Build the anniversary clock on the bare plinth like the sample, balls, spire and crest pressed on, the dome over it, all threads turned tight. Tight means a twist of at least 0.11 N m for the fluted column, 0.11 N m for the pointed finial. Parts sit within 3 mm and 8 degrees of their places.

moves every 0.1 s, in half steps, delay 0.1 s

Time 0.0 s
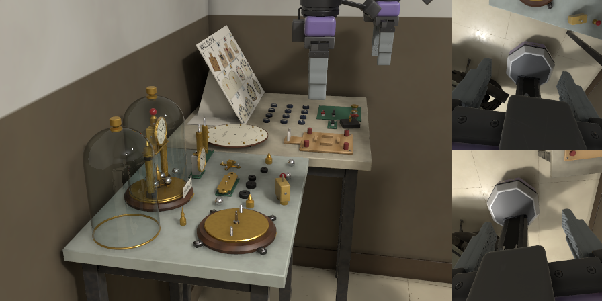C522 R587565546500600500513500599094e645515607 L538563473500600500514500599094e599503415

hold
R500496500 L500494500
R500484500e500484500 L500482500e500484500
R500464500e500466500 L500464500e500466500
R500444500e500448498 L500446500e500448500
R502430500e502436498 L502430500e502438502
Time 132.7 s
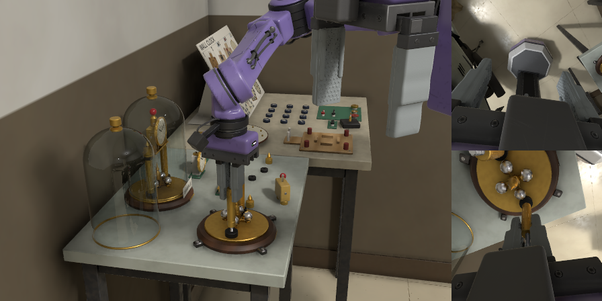C522 R499613466501600500589499454014e534538540 L530538360500600500455500589094e612478347

hold
hold
R500504500
R500508500
R500512502500500502500
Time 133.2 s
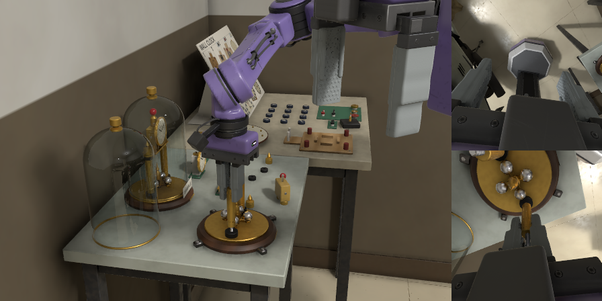C522 R499613466501600500589499454014e534539540 L530538360500600500455500589094e612478347

R500512502
R500510500
hold
hold
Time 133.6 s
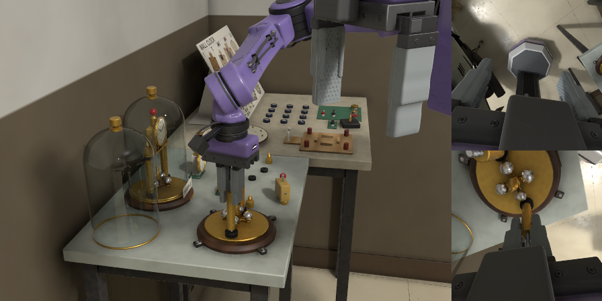C522 R499615466500600500589500454014e534540540 L530538360500600500455500589094e612478347

hold
hold
R500502500500546500500
R500502500500592500500
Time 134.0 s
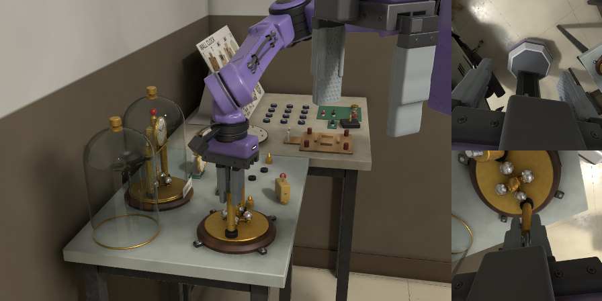C522 R499615466500600500589500454014e534540540 L530538361500600500455500589094e612478347

R500502500500634500500
R500502500500652500500e500498500
R500502500500658500500
R500502500500658500500
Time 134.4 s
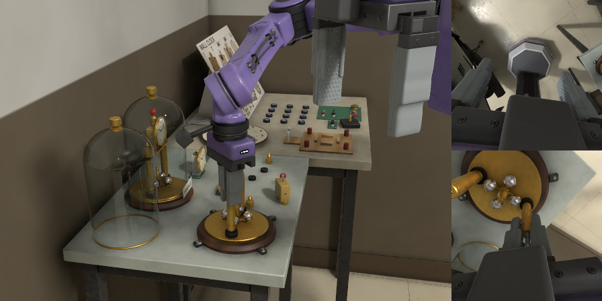C522 R499615466501600500543500410014e534539539 L530538360500600500455500589094e612478347

R500502500500658500500
R500502500500658500500e500500500
R500502500500660500500
R500502500500660500500
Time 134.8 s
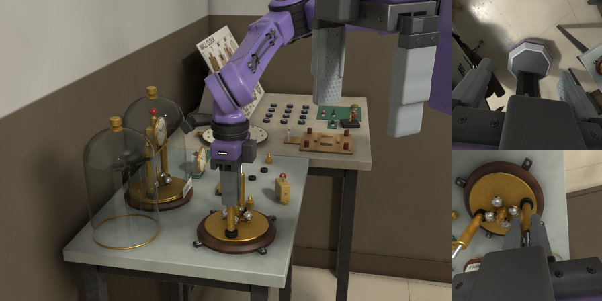C522 R499615466500600500463500407014e534538540 L530538360500600500455500589094e612478347

R500502500500660500500
R500502502500658500500
R500502502500658500500e500498500
R500502502500658500500
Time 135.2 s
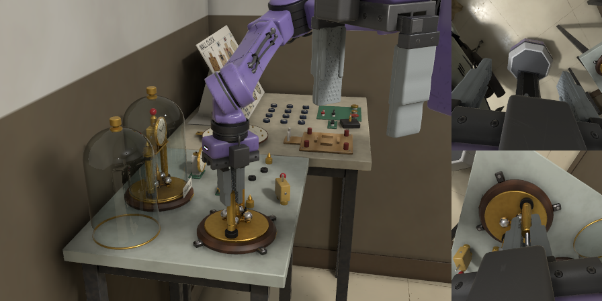C522 R499615466500600499406500465014e534537539 L530538360500600500455500589094e612478347

R500502502500660500500
R500502502500660500500
R500502502500660500500e498500496
R502500502500658500500
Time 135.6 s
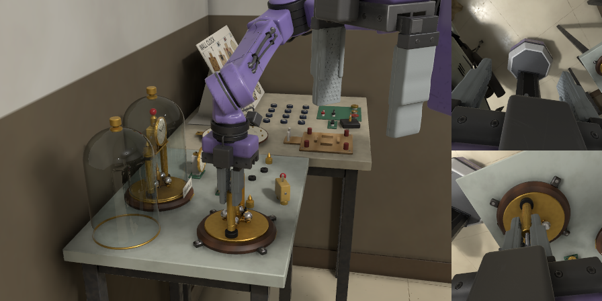C522 R499615466500600500411500546014e533536539 L530538360500600500455500589094e612478347

R502500502500658500500
R502500502500658500500
R502500502500658500500e498494498
R502500502500660500500
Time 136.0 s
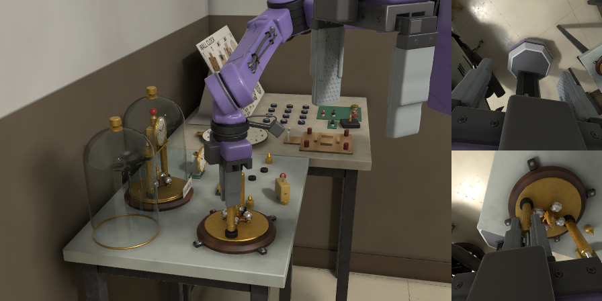C522 R499615466499600500473500596014e533536539 L530538360500600500455500589094e612478347

R502500502500660500500
R502500500500660500500e500500500
R502500500500658500500
R502500500500650500500
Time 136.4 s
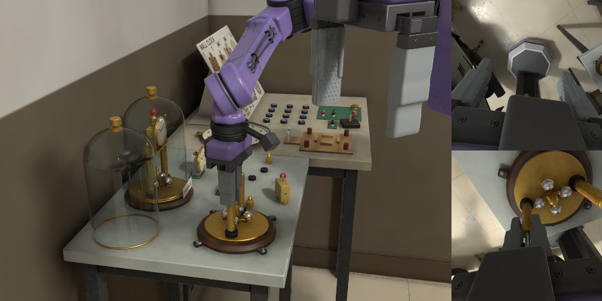C522 R499615466500600501554500584014e533535539 L530538360500600500455500589094e612478347

R502500500500612500500
R502500500500568500500
hold
hold
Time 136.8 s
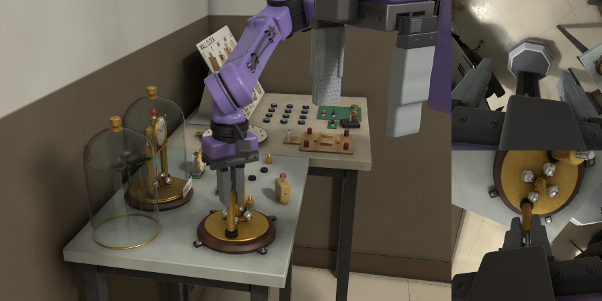C522 R499615466500600501591500541014e533534539 L530538361500600500455500589094e612478347

hold
hold
R502500500500500500510
hold
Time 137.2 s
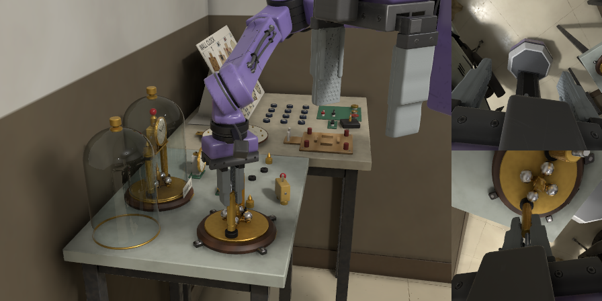C522 R499615466500600501592500539017e533534539 L530538361500600500455500589094e612478347

hold
hold
R500500500500492500500
R500500500500454500500
R500500500500410500500
